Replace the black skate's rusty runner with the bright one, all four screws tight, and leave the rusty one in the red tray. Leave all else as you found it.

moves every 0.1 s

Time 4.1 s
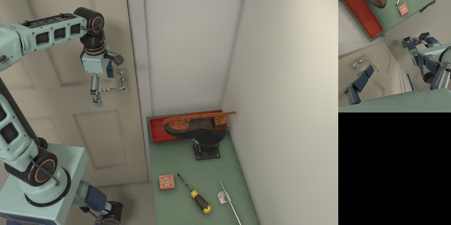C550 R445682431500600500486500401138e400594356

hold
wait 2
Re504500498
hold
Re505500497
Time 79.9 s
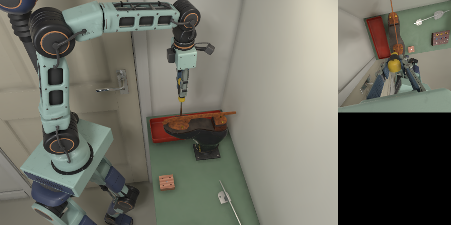C550 R514677430500600500531500405032e434597393

R501502500500445499500
R501502500500444499500
R501502500500444500500
R501502500500444500500
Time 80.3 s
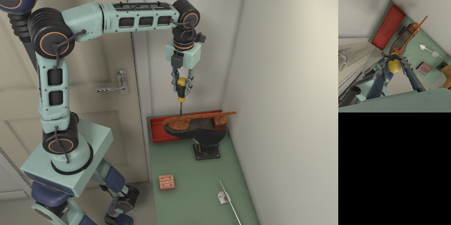C550 R514677430500600500591500458032e433597392

R501502500500444500500
R501502500500443500500
R501502500500444500500
R501502501500445500500
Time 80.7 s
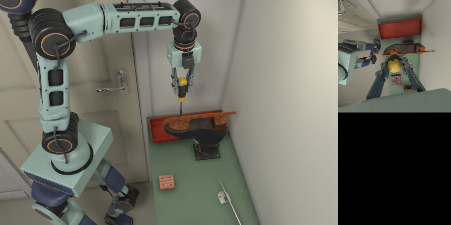C550 R514677430500600501592500539032e434597392

R501502501500444500500
R500502501500444500500
R500502500500446500500
R500502500500451500500
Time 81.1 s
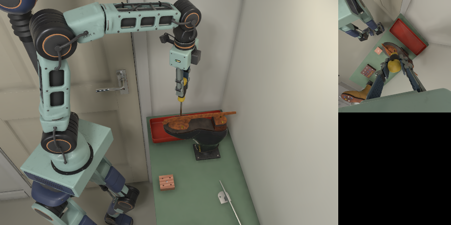C550 R514677430500600500535500594032e435597391

R501502500500459500500
R501502500500475500500
hold
R500502500
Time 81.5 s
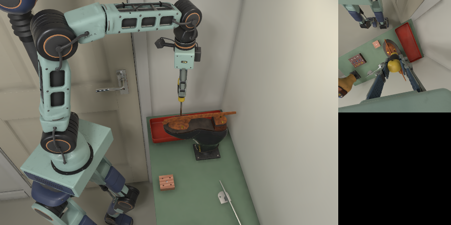C550 R514677430499600501506499600032e435597391

hold
hold
R500499500500500500500
R500497500500504500500
R500497500500520500500
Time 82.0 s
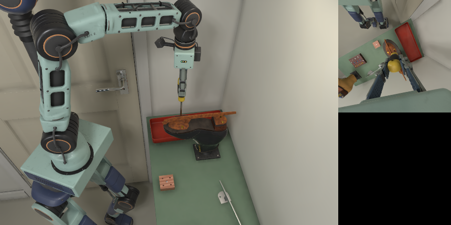C550 R514676430500600500509500600032e435597391

R500498499500536500500
R500499499500547500500
R500500500500551500500
R500500500500554499500
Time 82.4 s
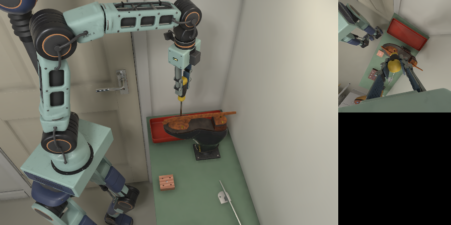C550 R514676430500600501568500574032e435597391

R500500500500555499500
R499500499501555500500
R499500500501554500500
R500500500500554500500
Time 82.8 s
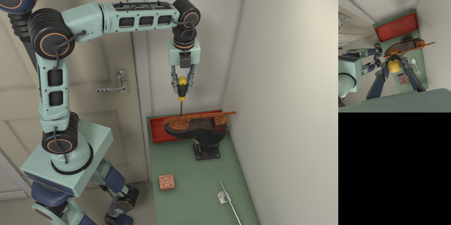C550 R514676430501600501600499498032e433596391

R500500501500553500500
R499500501500554500500
R499499500501555500500e498500505
R500499500501555500500
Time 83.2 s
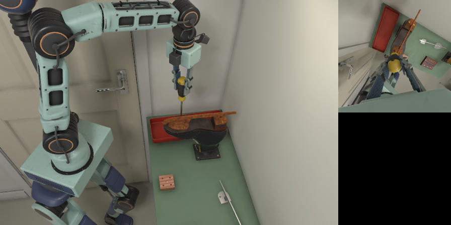C550 R514676430501600500568500426032e433597393

R500500501500555500500
R500500500500550500500
R500500500500543500500
R500503500500526500500
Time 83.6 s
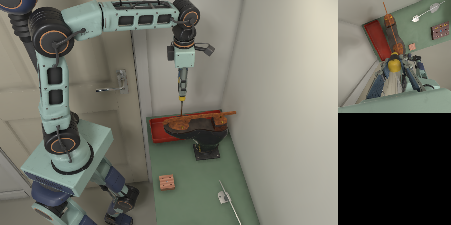C550 R514676430501600500499500400032e433597393

R500505500500506500500
R500504500500483500500
R500502500500465500500
R501502500500453500500
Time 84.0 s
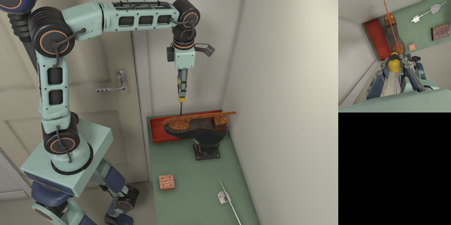C550 R514677430500600500517499402032e433597393

R501502499500446500500
R501502499500444500500
R500502500500445500500
R500502500500445500500
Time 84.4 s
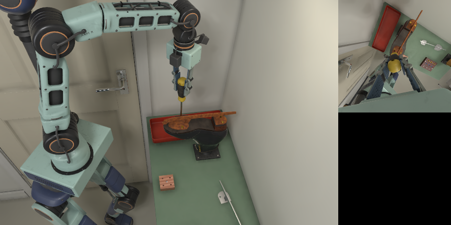C550 R514677430500600500583500445032e433597393

R501502500500445500500
R501502500500449500500
R501502500500457500500
R500502500500474500500
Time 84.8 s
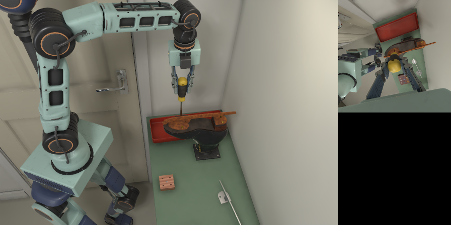C550 R514677430500600501599500516032e434597392

R500502500500490500500
hold
hold
R500498500
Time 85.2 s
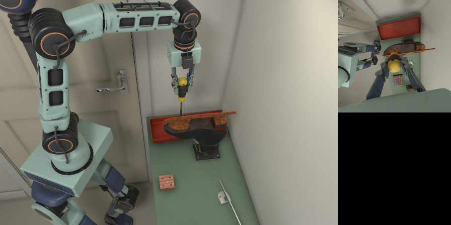C550 R514677430500600501597500524032e434597392

R500494500500501500500
R499492500500508499500
R500494500501516498500
R506496501501527498500
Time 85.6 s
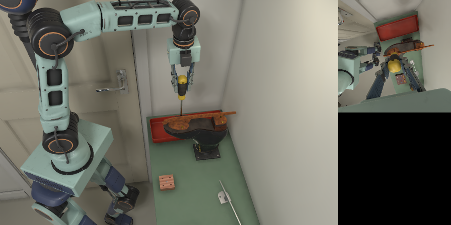C550 R514674430502600501599498512032e432596392

R513498501501536499500
R518499502501540500500
R518500502501541500500
R519500502501542500500
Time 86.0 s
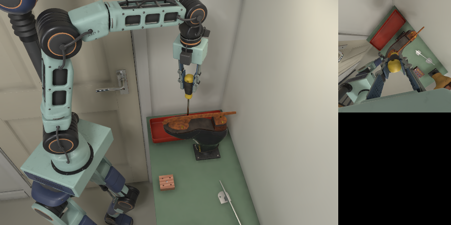C550 R521674430503600501589498455032e438598394

R519500502501542500500
R519500502501542500500
R518499502501542499500
R518499502501542499500e513506511
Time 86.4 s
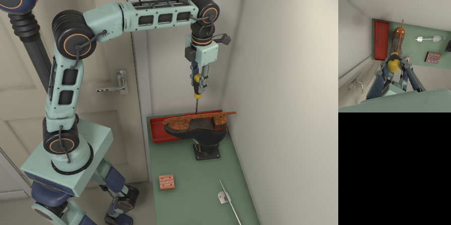C550 R529674431503600500544499410032e445600397

R519500502501542500500
R520500502501542500500
R519500501501542499500
R519499502502543499500
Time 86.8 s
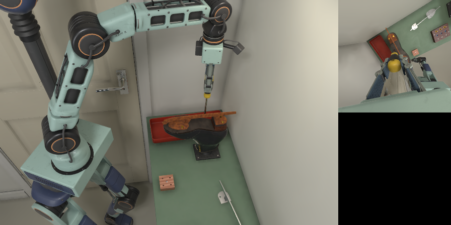C550 R538674432502600500481500402032e452604401

R519500503501542500500
R519500502501541500500
R520500502501542500500
R519499501501542499500
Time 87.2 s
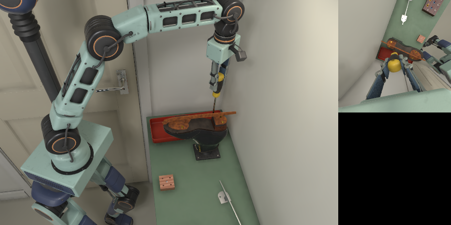C550 R546674433502600500426501433032e461610406

R519500502501542499500
R516502502501540500500
R513504501501536500500
R508506501501526500500
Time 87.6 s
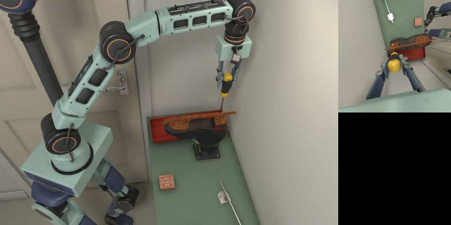C550 R553675434502600500401502487032e468616410

R502507500501514499500
R500505500500506499500
R500501500500502500500
R500500500
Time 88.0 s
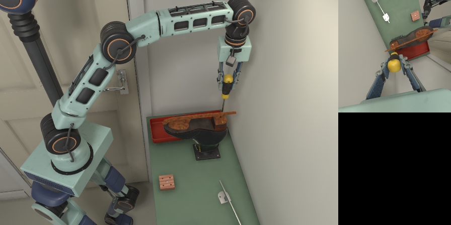C550 R554677434502600500400502500032e467616410

hold
hold
hold
hold
R500501500500501500500
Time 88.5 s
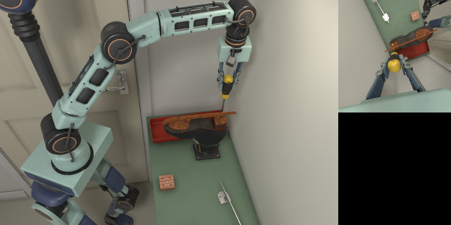C550 R554677434502600500400502500032e468616410

R499502500500502500500
R499503500
R500503500
R500503500
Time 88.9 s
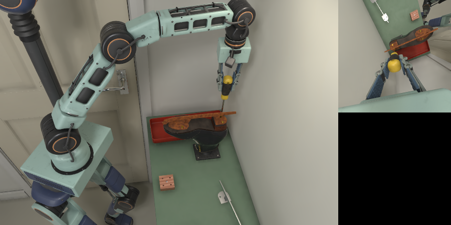C550 R554678434502600500400502502032e467616410

R500503500500499500500
R500501500500493500500
R500501500499487500500
R500501500499485500500
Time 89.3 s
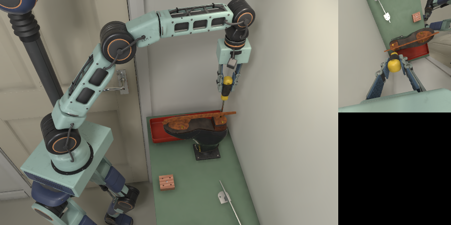C550 R554679434502600500400502492032e467615410

R500500500500483500500
R500500500500473500500
R500500500499461500500
R500500500499453500500
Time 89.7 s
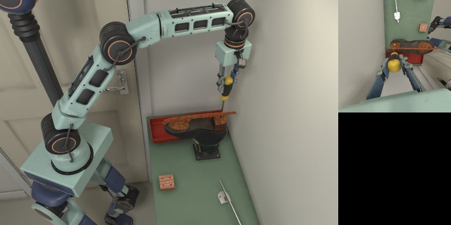C550 R554679434502600500412502452032e467615408

R500500499499448500500
R500500499499446500500
R500500500499445500500
R500500500498446500500
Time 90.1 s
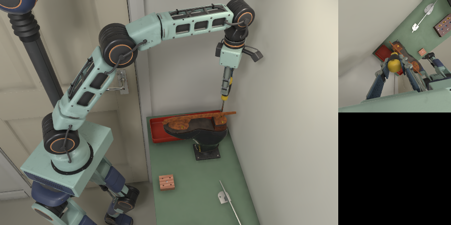C550 R554679433502600500474501404032e468615405

R500500500498445500500
R500500499499445500500
R500500499499446500500
R500500499499446500500
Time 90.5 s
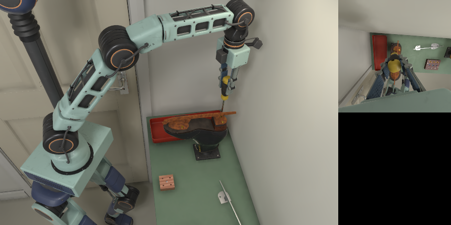C550 R553678433503600500554499416032e469614402

R501500500498446500500
R501500500498445500500
R501500500499446500500
R500500500499445500500e502500496
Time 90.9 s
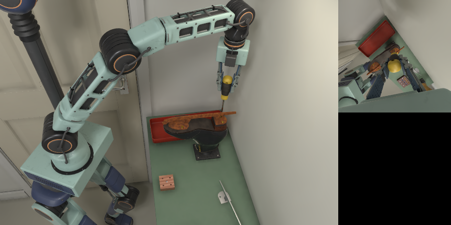C550 R554678433503600500598498483032e470615398

R500500500499446500500
R500500501498445500500
R501500500498446500500
R501501500499445501500
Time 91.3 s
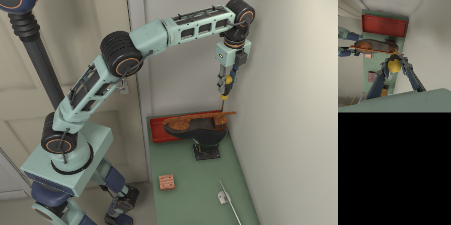C550 R554678433502600500579498561032e472616396

R501501500499447501500
R500501500499451500500
R500501500499459500500
R500501500499475500500
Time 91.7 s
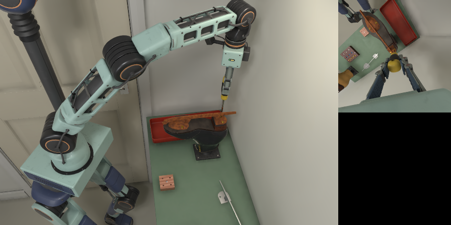C550 R554678433502600501517499598032e474617394

hold
R500501500500499500500
hold
R500500500
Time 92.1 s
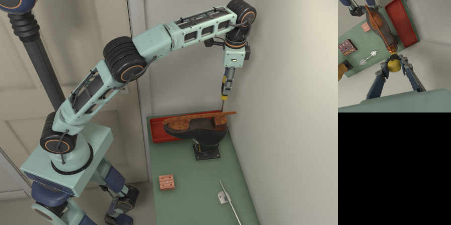C550 R554678433502600501510499599032e474617393

R500499500500501500500
R500497500500504500500
R500497500500517500500
R500499500500532500500
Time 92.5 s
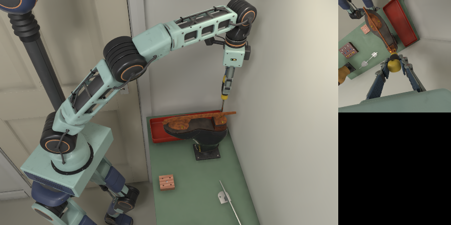C550 R554677433502600501522499598032e474617394

R500500500501544499500
R500500500501550499500
R499499499502554500500
R500499500502554500500
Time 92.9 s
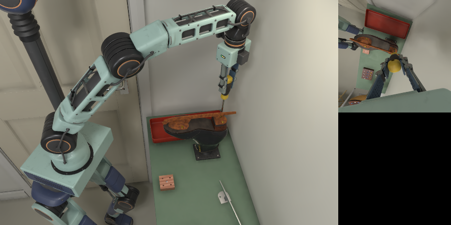C550 R554678433502600501582498557032e472616396

R500500500501553500500
R499500500501554500500
R499500500501554499500
R499499500501555499500
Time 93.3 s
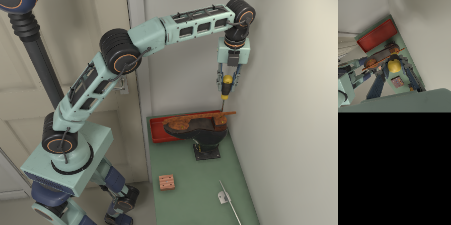C550 R554678433503600500598497479032e470615399

R500499500502555500500
R500500500502553500500
R500500500501555500500
R499499500501554500500
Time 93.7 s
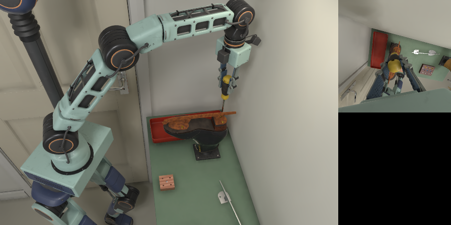C550 R554678433503600500551498414032e469614402

R500500501502555500500
R500500500502554500500
R500500500501555500500
R500499501501555500500
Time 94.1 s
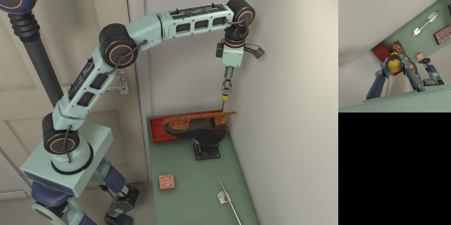C550 R554678433502600500469500405032e468615405

R500499501501553500500
R500500500502554500500
R501500500502554499500
R501500500501554500500
